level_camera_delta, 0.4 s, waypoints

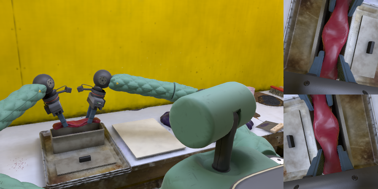R -238 531 1136, -32 94 -14, -41 0 91, 32. L -343 531 1090, 32 94 14, 40 0 -91, 32. Base. Camera 682, 1 33 94, 100 -3 0

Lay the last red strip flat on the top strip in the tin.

R502500501500500500499 L502500501500500500499 B500500500
